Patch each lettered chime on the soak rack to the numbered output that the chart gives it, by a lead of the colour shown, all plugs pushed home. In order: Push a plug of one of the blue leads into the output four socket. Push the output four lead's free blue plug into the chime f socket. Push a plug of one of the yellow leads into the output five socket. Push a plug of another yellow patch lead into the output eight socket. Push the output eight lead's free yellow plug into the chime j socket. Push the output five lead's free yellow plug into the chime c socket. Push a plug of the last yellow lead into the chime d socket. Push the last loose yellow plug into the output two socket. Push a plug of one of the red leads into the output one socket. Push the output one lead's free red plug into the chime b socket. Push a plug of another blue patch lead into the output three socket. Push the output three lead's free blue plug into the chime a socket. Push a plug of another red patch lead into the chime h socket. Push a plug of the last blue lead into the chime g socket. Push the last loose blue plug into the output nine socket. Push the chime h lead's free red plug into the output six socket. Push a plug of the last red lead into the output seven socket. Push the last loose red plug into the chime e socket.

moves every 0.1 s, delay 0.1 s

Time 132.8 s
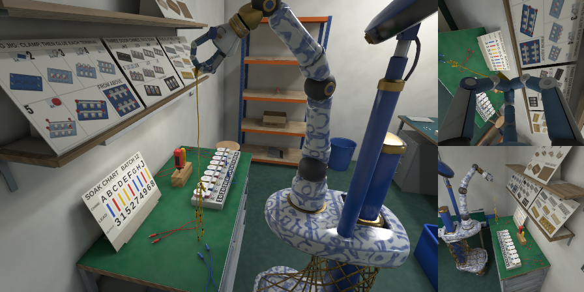C526 R483522431426565519471444578001t500491630i508502634m491501634e582539442

hold
R500500500
hold
hold
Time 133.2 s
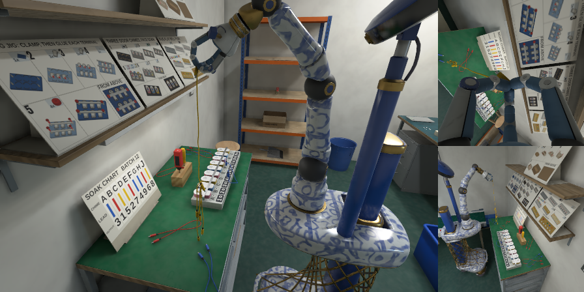C526 R483522431426564519472444578001t500491630i508502634m491501634e582539442

hold
hold
hold
hold
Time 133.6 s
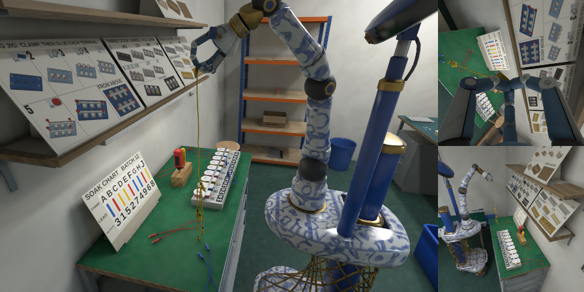C526 R483522431426564519472444578001t500491630i508502634m491501634e582539442

hold
hold
hold
hold
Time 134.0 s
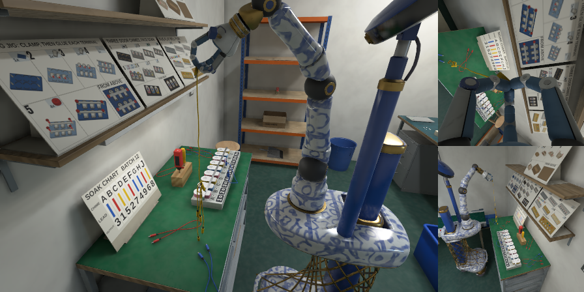C526 R483522431426564519472444578001t500491630i508502634m491501634e582539442

hold
R496500498501500503500
R491499496501500506500
R485499494502500509500
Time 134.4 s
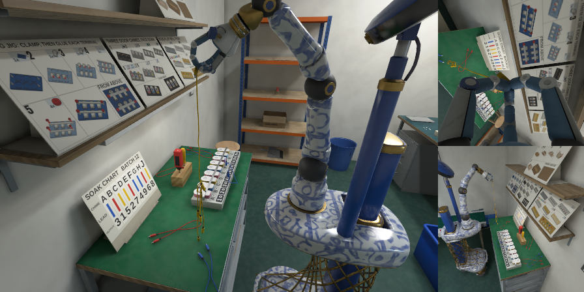C526 R482522431424562520473443578001t500491630i508502634m491501634e583539443

R481499492502500512500
R480500491503499513500
R482499491502499512500
R482499492502499510500
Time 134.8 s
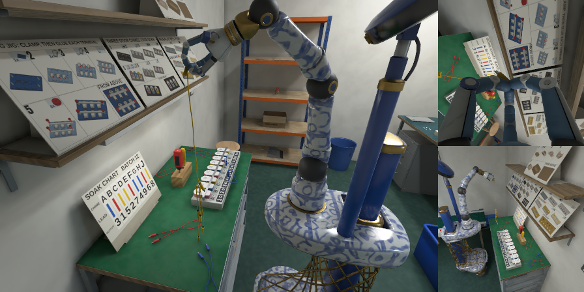C526 R474521428416549521482437575001t500491630i508502634m491501634e586538445

R481499491502499508500
R480499491501500505500
R481498492
R480498493
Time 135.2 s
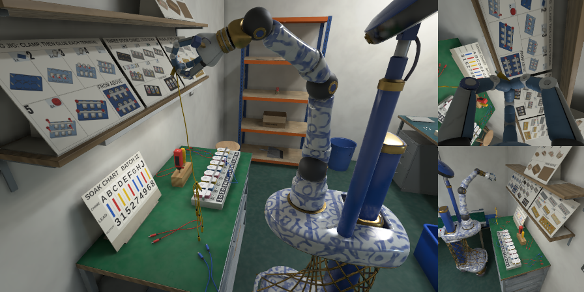C526 R466521424411541522488434575001t500491630i508502634m491501634e582539440

R481498493
R484498494
R487498495
R492498497
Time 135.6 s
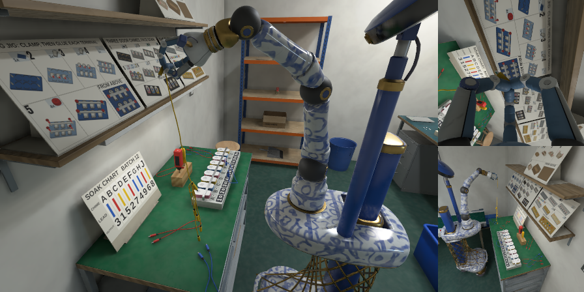C526 R459520421411541522488434575001t500491630i508502634m491501634e575542434

hold
hold
hold
hold
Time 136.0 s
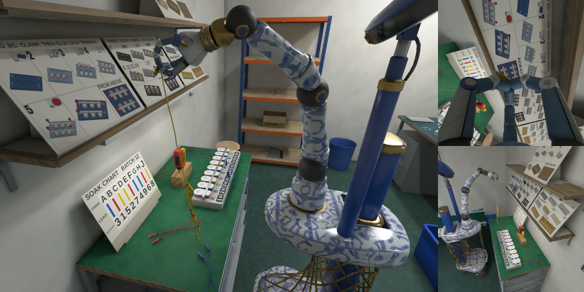C526 R457520421411541522488434574001t500491630i508502634m491501634e574542433

R501501501
R504506504501498499500
R508513509502497497500
R514522517504496495500
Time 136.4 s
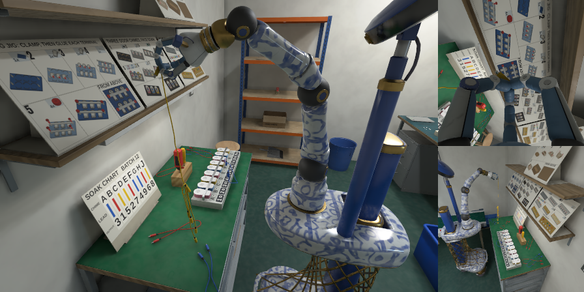C526 R458522422411541521486434574001t500491630i508502634m491501634e577540436

R520530522505495493500
R524535526506494491500
R525538527506493490500
R525539527507493490500e525500540
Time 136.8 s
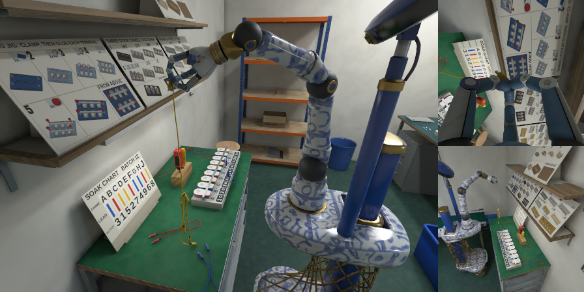C526 R466535431414548518475430567001t500491630i508502634m491501634e590538451

R525539528507493490500
R525540528506493490500
R525539528506493490500
R526538527506493490500
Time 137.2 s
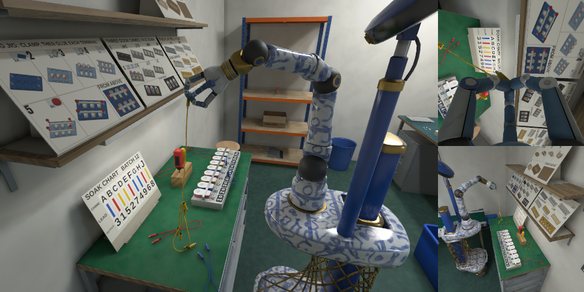C526 R477551442419557514459428557001t500491630i508502634m491502634e600540467

R525539527507494490500e517509530
R525539527507494490500
R525539527507493489500
R525539528506493489500
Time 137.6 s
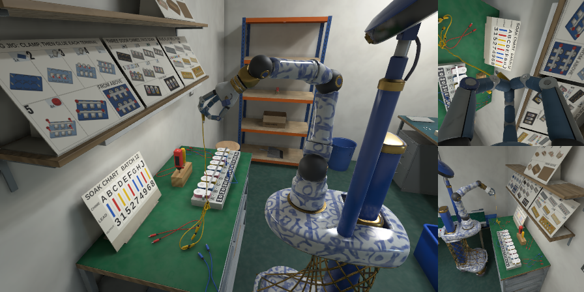C526 R487568453426566513445429545001t500491630i508502634m491502634e608544479

R525539528506493490500e515514525
R524539527506493490500e515515525
R525539527507494490500e514515522
R525538527507494490500e514515520
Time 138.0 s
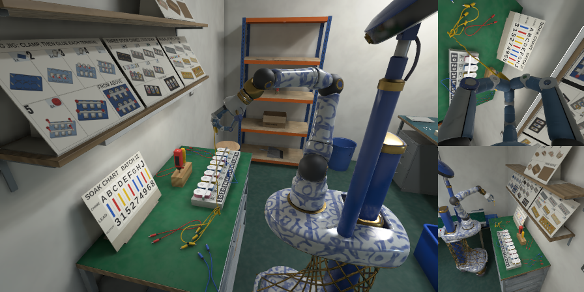C526 R498585465434574512432434532001t500491630i508502634m491502634e614550489

R524538526507493491500e514516518
R521534524506494491500e513514515
R518528520504495493500
R510516511503497495500
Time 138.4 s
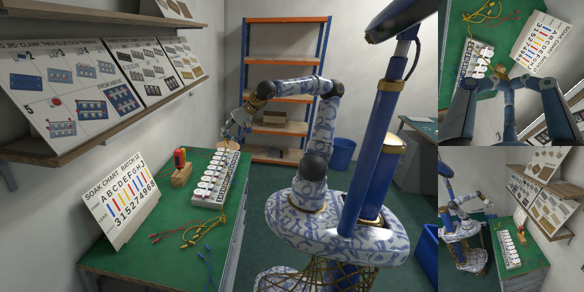C526 R508600475442580513422440520001t500491630i508502634m492501634e620557496

R504506504
hold
hold
hold
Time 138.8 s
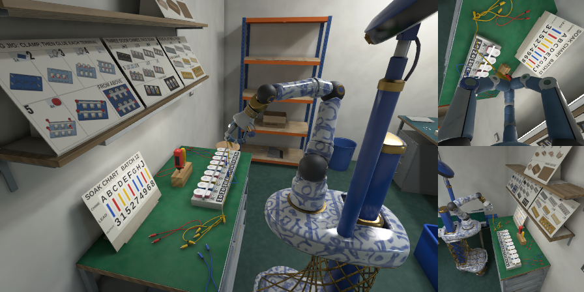C526 R509603477444582514420443517001t500491630i508502634m492501634e621557497

hold
hold
hold
hold
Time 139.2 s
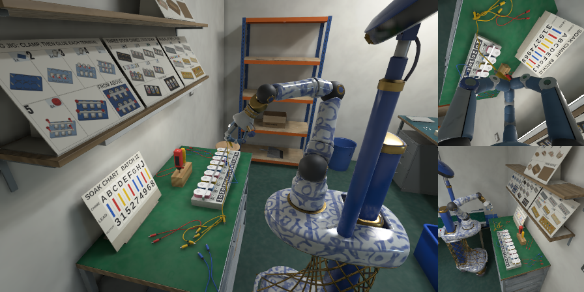C526 R509603477444582514420443517001t500491630i508502634m492501634e620557496

hold
hold
hold
hold
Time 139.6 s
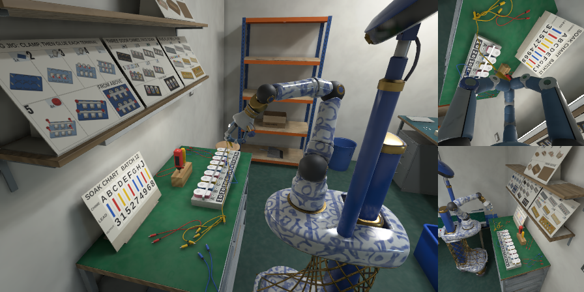C526 R509603477444582514420443517001t500491630i508502634m492501634e620557496

hold
hold
hold
hold
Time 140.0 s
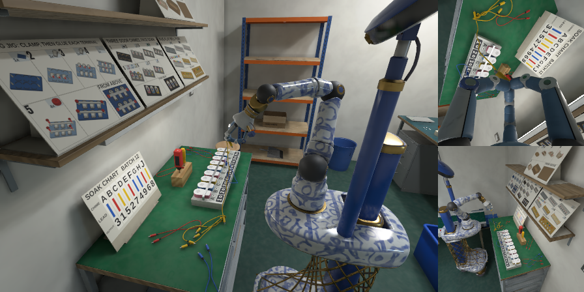C526 R509603477444582514420443517001t500491630i508502634m492501634e620557496

B500496500
B499488500
B498477500
B498467500
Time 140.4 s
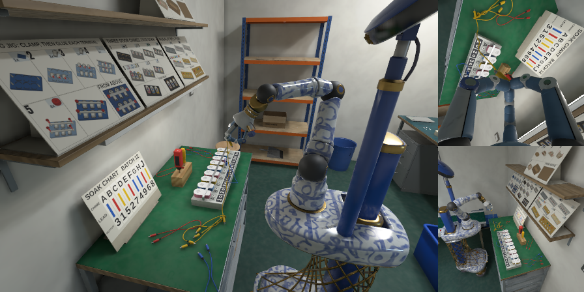C526 R510603480444582514420443517001t500491630i508502634m492501634e622557501

B498460501
B497455501
B497453500
B497452500
